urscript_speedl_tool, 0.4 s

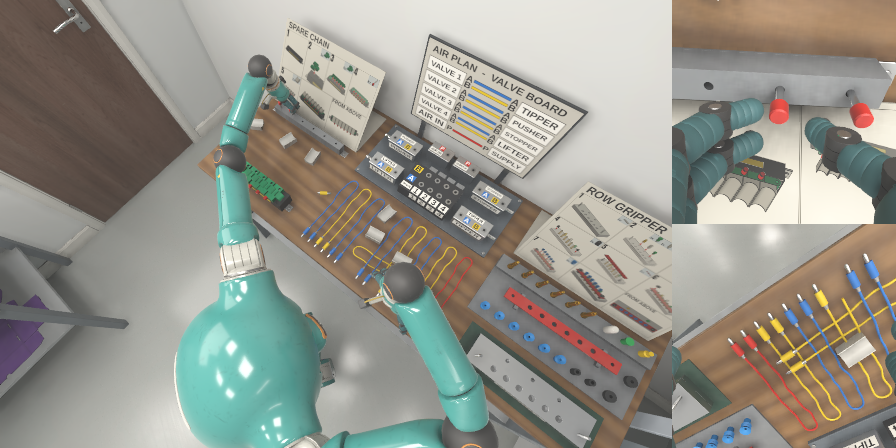R 88 817 112, 0 100 0, -35 0 94, 126, tips 0 -75 146, 12 74 147, -12 74 147. L -231 961 850, 18 96 22, -77 0 64, 25, tips 0 22 146, 12 -21 146, -12 -21 147. Base. Camera 1905, -5 93 36, 100 6 0

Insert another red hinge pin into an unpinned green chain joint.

speedl(in_tool([0.000, 0.000, 0.000, 0.00, 0.00, 0.00]), a=5) # right
rq_move(0) # right
set_thumb([0.000, 0.000, 0.000]) # right
set_index([0.000, 0.000, 0.000]) # right
set_middle([0.000, 0.000, 0.000]) # right
speedl(in_tool([0.006, 0.001, 0.024, 0.00, 0.01, 0.00]), a=5) # left
rq_move(203) # left
set_thumb([0.000, 0.000, 0.000]) # left
set_index([0.000, 0.000, 0.000]) # left
set_middle([0.000, 0.000, 0.000]) # left
set_base([0.000, 0.000, 0.000])
